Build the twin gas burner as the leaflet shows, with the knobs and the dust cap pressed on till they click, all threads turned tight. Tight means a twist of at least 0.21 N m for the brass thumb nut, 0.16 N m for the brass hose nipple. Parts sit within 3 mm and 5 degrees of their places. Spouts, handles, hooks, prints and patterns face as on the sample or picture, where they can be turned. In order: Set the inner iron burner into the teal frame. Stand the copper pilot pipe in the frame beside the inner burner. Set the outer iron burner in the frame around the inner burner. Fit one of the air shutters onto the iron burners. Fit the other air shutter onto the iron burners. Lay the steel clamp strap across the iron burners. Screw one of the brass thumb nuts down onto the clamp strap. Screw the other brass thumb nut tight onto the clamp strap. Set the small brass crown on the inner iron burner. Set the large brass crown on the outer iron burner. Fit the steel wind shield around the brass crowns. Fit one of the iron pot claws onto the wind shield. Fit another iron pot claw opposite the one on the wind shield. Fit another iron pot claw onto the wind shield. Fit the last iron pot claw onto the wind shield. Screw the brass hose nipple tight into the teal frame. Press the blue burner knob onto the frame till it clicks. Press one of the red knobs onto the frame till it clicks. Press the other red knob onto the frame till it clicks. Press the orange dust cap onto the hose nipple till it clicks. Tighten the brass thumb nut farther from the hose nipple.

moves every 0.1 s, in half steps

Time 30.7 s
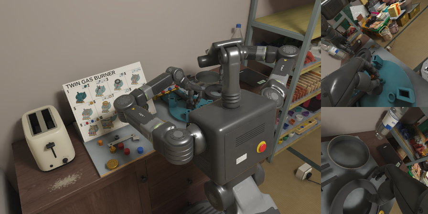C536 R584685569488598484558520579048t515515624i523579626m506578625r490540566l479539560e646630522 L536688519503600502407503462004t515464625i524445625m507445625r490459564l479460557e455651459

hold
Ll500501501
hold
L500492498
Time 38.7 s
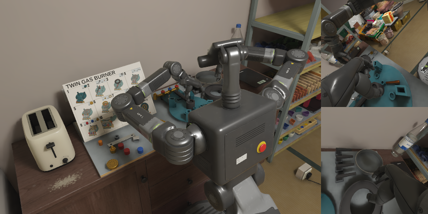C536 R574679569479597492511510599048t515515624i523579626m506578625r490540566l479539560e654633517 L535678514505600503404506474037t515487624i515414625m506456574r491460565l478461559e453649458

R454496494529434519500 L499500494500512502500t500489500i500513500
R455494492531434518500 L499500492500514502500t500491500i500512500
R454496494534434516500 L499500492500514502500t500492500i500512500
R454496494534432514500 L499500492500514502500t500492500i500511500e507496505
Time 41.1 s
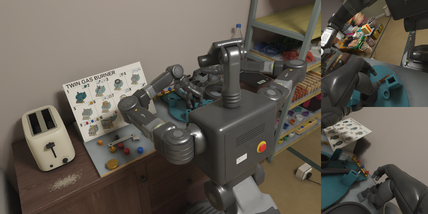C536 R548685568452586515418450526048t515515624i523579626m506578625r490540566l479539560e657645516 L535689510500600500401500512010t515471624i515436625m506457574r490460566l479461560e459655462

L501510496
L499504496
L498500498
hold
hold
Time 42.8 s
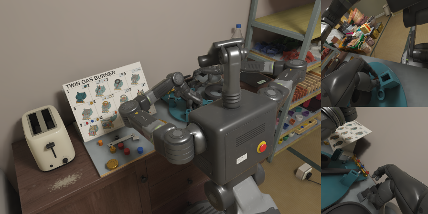C536 R548685568452586515418450526048t515515624i523579626m506578625r490540566l479539560e657645516 L535699510501600500401501512000t515463625i516442627m506457574r490460566l479461560e459660461

Lt500495498i501507497m500500499r500500499l500500499
Lt501490496i502511495m500500497r500500497l501500497
L501494496500498500500t501487496i502512495
L507488495500492500500m500500497r500500497l501499497
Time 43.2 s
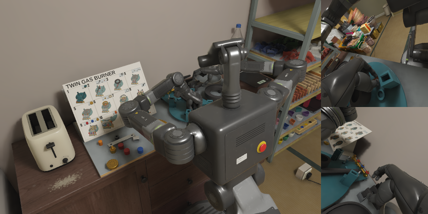C536 R548685568452586515418450526048t515515624i523579626m506578625r490540566l479539560e657645516 L535699510500600500401501512000t515463624i516444625m506456572r490460563l479461557e459660461

L517486497502484500500t502488496i502511496m500500497r500500497
L525492498502476500500m500500497l500500498
L526498503500472500500m500500497r500500497l500500498
L523500506500474500500
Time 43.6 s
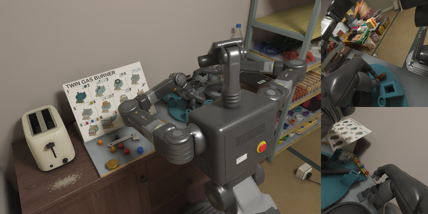C536 R548685568452586515418450526048t515515624i523579626m506578625r490540566l479539560e657645516 L540697511500600500400500496000t515463624i516444625m507456568r490460560l479460554e458659461

L515504507500482500500m500500497r500499497l500499498
L506508503e502496502
L500506498m500500497r500499498l500499498
L498500498
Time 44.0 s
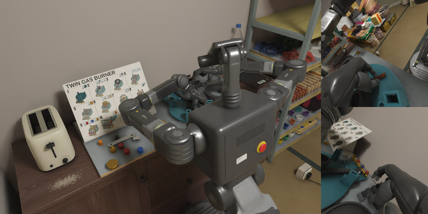C536 R548685568452586515418450526048t515515624i523579626m506578625r490540566l479539560e657645516 L542699512500600500401500489000t515463624i516444625m507456565r490459557l478459552e459658462

hold
L500500498500498500500m500499499r500499499l500499499
hold
hold
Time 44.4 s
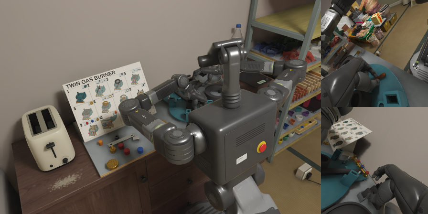C536 R548685568452586515418450526048t515515624i523579626m506578625r490540566l479539560e657645516 L542699512500600500401500488000t515463624i516444625m507455563r490458556l478458551e459658462

hold
L498500498500502500500t501494498i501506498
Lt500501500i500501500
L498500498500502500500i500499500
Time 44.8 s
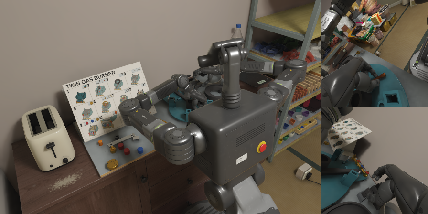C536 R548685568452586515418450526048t515515624i523579626m506578625r490540566l479539560e657645516 L542699512500600500401500488000t515464624i516444626m507455563r490458556l478458551e459658462

Lt500501500i500498500
Lt500501500i500497500
L501498496502502500500t500502500i499497500
L500490490508504501500t500507500i498492500m500502503r500500503l500500502
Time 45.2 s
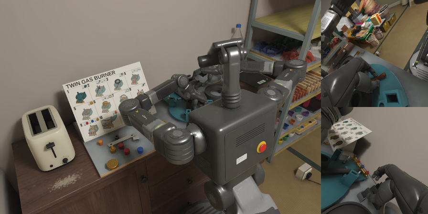C536 R548685568452586515418450526048t515515624i523579626m506578625r490540566l479539560e657645516 L542699512500600501401500490003t515466624i516441625m507455563r490458556l478458551e459658462

L498480486514504500500t500508500i498491500m500502505r500501504l501502505
L498480479524502500500t500504500i499495500m500501507r500502507l501504504
L499490473530502501500i500499500l500501503
L499498471535500500500m500500503r500500504l500500503
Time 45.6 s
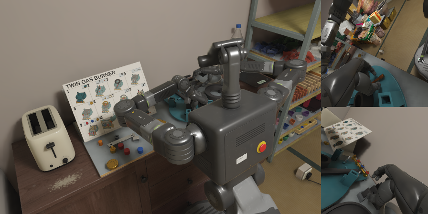C536 R548685568452586515418450526048t515515624i523579626m506578625r490540566l479539560e657645516 L541696508499598518400501491011t515472624i515434625m507457570r490460563l478460556e454657458

L500500476535500500500i500501500m500500502r500500502
L500502478535500500500m499500502r500500502
L500506480534500502500m499500502l500500502
L501508480534500502500m500500502
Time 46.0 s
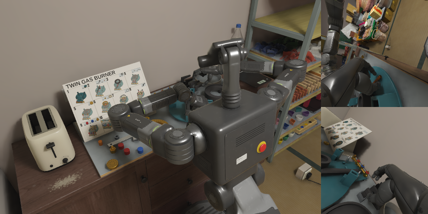C536 R548685568452586515418450526048t515515624i523579626m506578625r490540566l479539560e657645516 L541697505498591542400502491011t515472624i515434626m506457573r490460566l478460559e449658453

L501508482534502502500m500499502
L500506486534504502500l501501501
L498508489534506504500
L499508492533506506500
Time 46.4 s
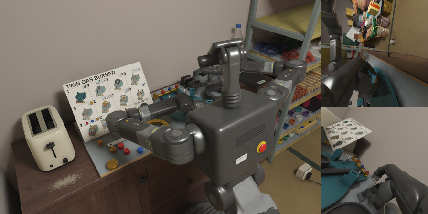C536 R548685568452586515418450526048t515515624i523579626m506578625r490540566l479539560e657645516 L541698504498578563400501495011t515472624i515435625m506457574r490460566l479461560e446663448

L499506494530504505500
L501504494518502503500
hold
hold
hold
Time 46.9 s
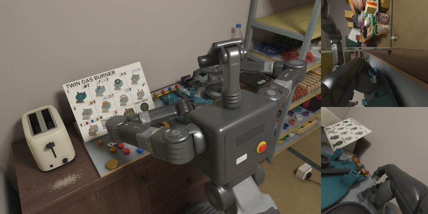C536 R548685568452586515418450526048t515515624i523579626m506578625r490540566l479539560e657645516 L542699503497571571400500496011t515472624i515435625m506457574r490460566l479461560e445668446

L500500500500496500500
L500502502500494498500t500497500i500503500
L502502500500496500500t500495500i500505500
L500500498i501506500
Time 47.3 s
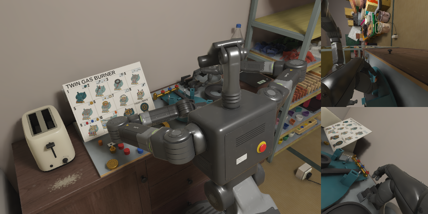C536 R548685568452586515418450526048t515515624i523579626m506578625r490540566l479539560e657645516 L542699504496571570400500494006t515468624i515437626m506457574r490460566l479461560e446669446

Lt501495500i501507500
Lt500495500i501507500
Lt500495500i501508499
Lt500499500i501507499
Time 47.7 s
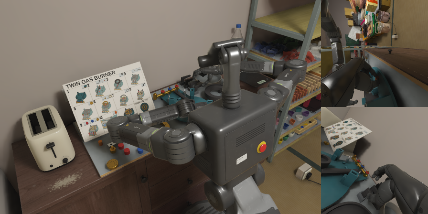C536 R548685568452586515418450526048t515515624i523579626m506578625r490540566l479539560e657645516 L542699504496571571400500494001t515465625i515441627m506457574r490460566l479461560e446669446

Lt501495498i502509497m500500499l500500499
L498502498500500502500t501490496i502513495m500500497r500500497l500500497
Lt502486495i503515494
L498500498i502514495m500500497r500500497l501500497
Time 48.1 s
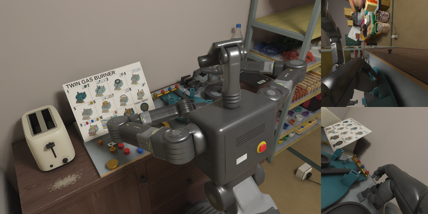C536 R548685568452586515418450526048t515515624i523579626m506578625r490540566l479539560e657645516 L542699504495571571400500494000t515464624i516443626m506456572r491460563l479461557e446669447

L498492498m500500497r500500497l501499497
L498482498500500500500m500500497e499480506
L500472498t501488496i502512496m500500497r500500497l500500498
L501468496t500492498i501508498m500500497r500500497l500500498
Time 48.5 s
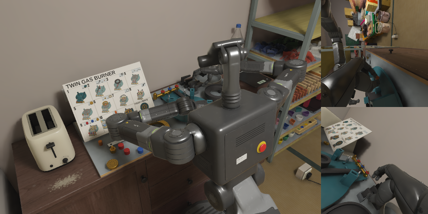C536 R548685568452586515418450526048t515515624i523579626m506578625r490540566l479539560e657645516 L542696504495571571400499494000t515464624i516443626m506456568r491460560l479461554e446666447

L501466496t500494498i501506498m500500497r499499498
L498466498i501507498l500499499
L498470500500498498500t501493498r499498500
L498474498
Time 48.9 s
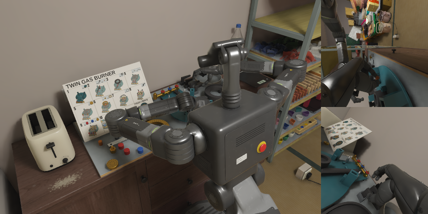C536 R548685568452586515418450526048t515515624i523579626m506578625r490540566l479539560e657645516 L542690504495571571400500493000t515465624i516443626m506456566r490459558l479460553e446662448

L500484498
L500492498
hold
L498498498
hold
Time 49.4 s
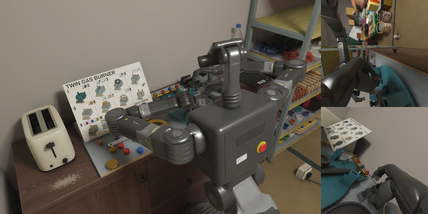C536 R548685568452586515418450526048t515515624i523579626m506578625r490540566l479539560e657645516 L542688504495571570400500493000t515465624i516443626m506456566r490458558l479460553e446661449

L498496500494500497500
L495490503483498493500
L494484509472496487500
L494480511466494484500
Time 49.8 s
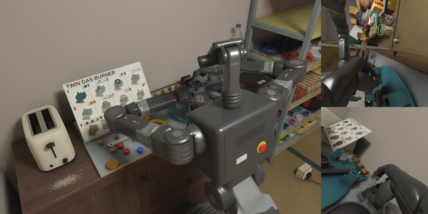C536 R548685568452586515418450526048t515515624i523579626m506578625r490540566l479539560e657645516 L541687505499580560401506491000t515465624i516443626m506456566r490458558l479460553e445658449

L494480511466494484500
L494480511466494484500
L496482511466494486500
L494482511464494486500
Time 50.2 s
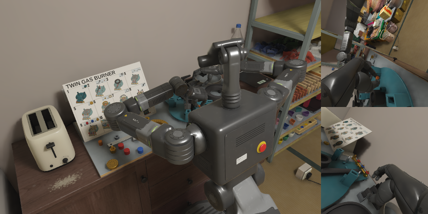C536 R548685568452586515418450526048t515515624i523579626m506578625r490540566l479539560e657645516 L541684507506592538402513484000t515465624i516443626m506456566r490458558l479460553e446655450

L494482511464494488500
L494482513466492488500
L494484513466492488500
L494486513466492488500
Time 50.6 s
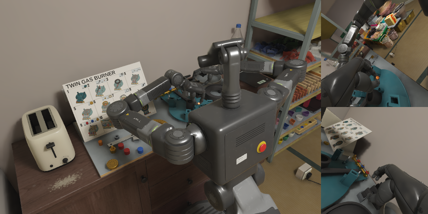C536 R548685568452586515418450526048t515515624i523579626m506578625r490540566l479539560e657645516 L540681509514598514405517475000t515465624i516443626m506456566r490458558l479460553e448654453

L494488513464494488500e517498517
L493490515463494490500
L493492517463492490500
L491496519465492492500
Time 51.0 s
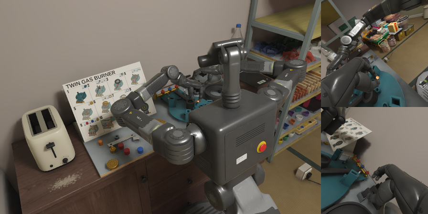C536 R548685568452586515418450526048t515515624i523579626m506578625r490540566l479539560e657645516 L539679512522597489408517466000t515465624i516443626m506456566r490458558l479460553e452655457

L491498519465492492500
L490498521465494492500
L492498521463494493500
L493498519463494493500
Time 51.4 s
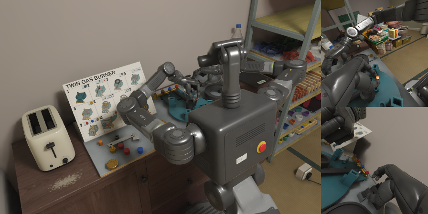C536 R548685568452586515418450526048t515515624i523579626m506578625r490540566l479539560e657645516 L537679516528590465410512458000t515465624i516443626m506456566r490458558l479460553e458656461

L493500519463494493500t502493498
L491500519465494494500
L491500517464494496500
L491500515466494496500t501493498
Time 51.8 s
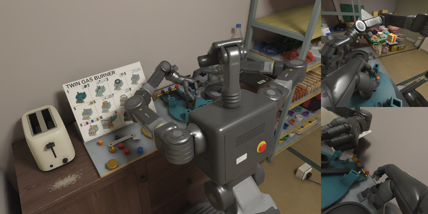C536 R548685568452586515418450526048t515515624i523579626m506578625r490540566l479539560e657645516 L535679519534576445412504452000t516465624i516443626m506456566r490458558l479460553e465657466

L494500511474496497500
hold
hold
L499496496500500500500
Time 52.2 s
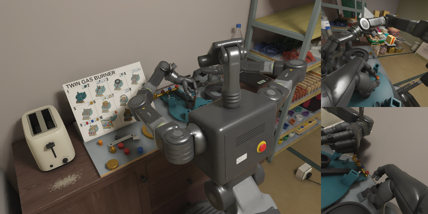C536 R548685568452586515418450526048t515515624i523579626m506578625r490540566l479539560e657645516 L535679520535571439413500451000t516465624i516443626m506456566r490458558l479460553e469657468

hold
L500498498
L500506498502500500500e502496502
L500514498504500499500
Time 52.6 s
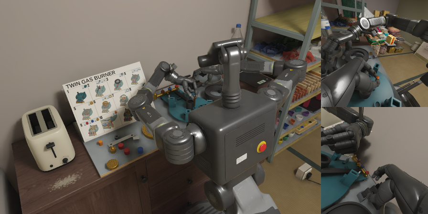C536 R548685568452586515418450526048t515515624i523579626m506578625r490540566l479539560e657645516 L535680520535571439413500451000t516465624i516443626m506456566r490458558l479460553e469657468

L498516498507500497500
L498514498
L498508498502500498500
hold
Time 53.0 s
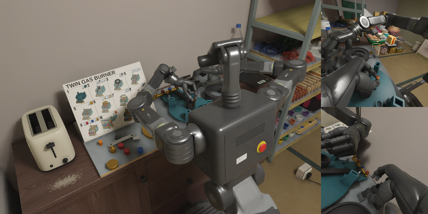C536 R548685568452586515418450526048t515515624i523579626m506578625r490540566l479539560e657645516 L535683521536572441413503451000t516465624i516443626m506456566r490458558l479460553e468659467

hold
hold
L500500498
L502502498
L502506498
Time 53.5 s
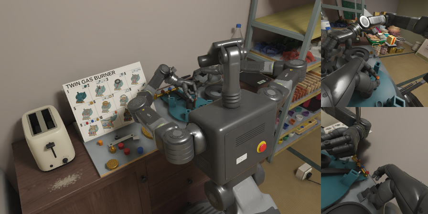C536 R548685568452586515418450526048t515515624i523579626m506578625r490540566l479539560e657645516 L535683521536572441413503451000t516465624i516443626m506456566r490458558l479460553e468659467

L500506498
L498506498
L498504498
hold
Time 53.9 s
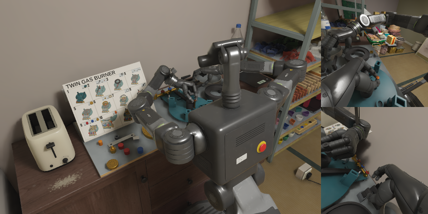C536 R548685568452586515418450526048t515515624i523579626m506578625r490540566l479539560e657645516 L535685521536572441413503451000t516465624i516443626m506456566r490458558l479460553e468660467

L501500496
hold
hold
hold
L498502498
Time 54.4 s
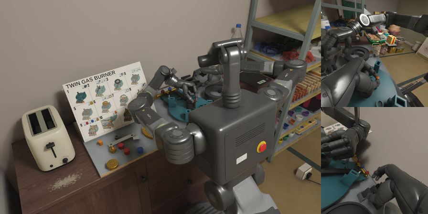C536 R548685568452586515418450526048t515515624i523579626m506578625r490540566l479539560e657645516 L535685521536572441413503451000t516465624i516443626m506456566r490458558l479460553e468660467

L498506498
L498510498
L499510496
L501510496t500493498
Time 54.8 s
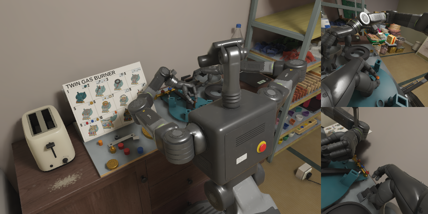C536 R548685568452586515418450526048t515515624i523579626m506578625r490540566l479539560e657645516 L535687521536572441413503451000t516465624i516443626m506456566r490458558l479460553e468662467

L501510496
hold
L498500498
L498500498t499492497i501508497
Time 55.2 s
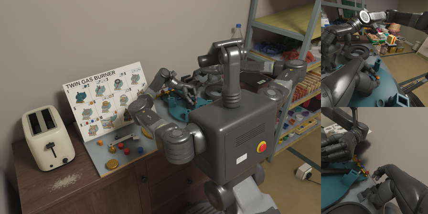C536 R548685568452586515418450526048t515515624i523579626m506578625r490540566l479539560e657645516 L535689521536572441413503451000t516465624i516443626m506456566r490458558l479460553e469662467

Lt500490497i502509497m500499499r500499499l500499500
Lt500489497i502510497m500499498r500499498l500499499
Lt500495499i501505499m500500499r500500499
Lt500501500i499500500m500501501r500501501l500501500
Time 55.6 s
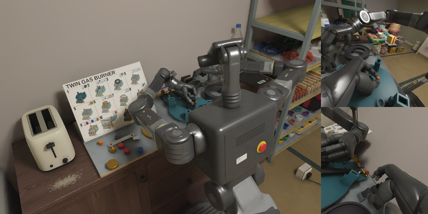C536 R548685568452586515418450526048t515515624i523579626m506578625r490540566l479539560e657645516 L535689521536572441413503451000t516464624i516443626m506455564r490458557l478459552e469662467

L498500498502502498500t500501500i499499500
Lt500502500i500499500
Lt500502500i500498500
L501496496t500503500i500497500
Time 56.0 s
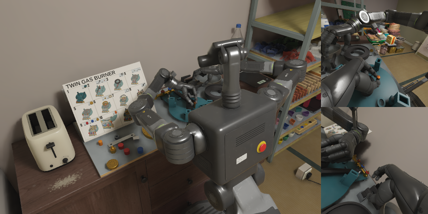C536 R548685568452586515418450526048t515515624i523579626m506578625r490540566l479539560e657645516 L535689521536572441413504451003t516467624i516442626m506456566r490459558l478460552e469663467

L501488496t500506500i499492499m500500502r500500502l501501502
L501472496t499503500i499494499m500499504r500500504l501502503
L498458498500498502500m500500504l501501505
L498454498m500499504r500499503
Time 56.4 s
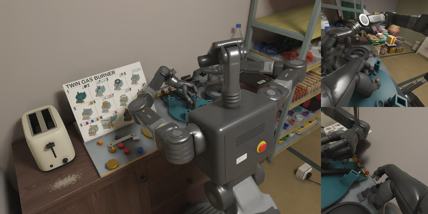C536 R548685568452586515418450526048t515515624i523579626m506578625r490540566l479539560e657645516 L535685521536572441413504451011t515471624i515435625m506456569r490459562l479461556e468661467

L499464496m500500502r500500502l500499503e499476504
L501480496m500500502r500500502l500500502
Lm500500502
Lr500501501
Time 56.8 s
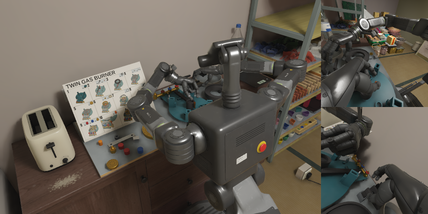C536 R548685568452586515418450526048t515515624i523579626m506578625r490540566l479539560e657645516 L535680521536572441413503451011t515471624i515435625m507456572r490458565l478461559e468657468

Lm500500502r500501501
R499494496 L498494498
R503480496496506499500 L498478498m500501501r500501501
R509468497490514498500 L497458495500498500500
R519470497480526497500 L482446485501494506500
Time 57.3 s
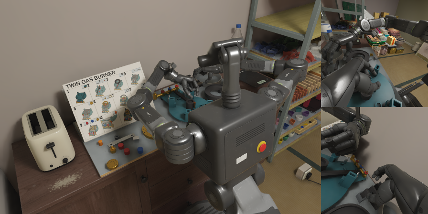C536 R549682568453587515419451531048t515515624i523579626m506578625r490540566l479539560e658644515 L535676521536572441413503450010t515471624i515435625m507457574r490460566l478461559e468656468

R527482497472536495500 L464446473502488514500
R533490498468544496500 L447454464504482521500e434454460
R536494500465552494500 L429472453505474527500e415454438
R540498501463560493500 L413490442506466534500e405456418
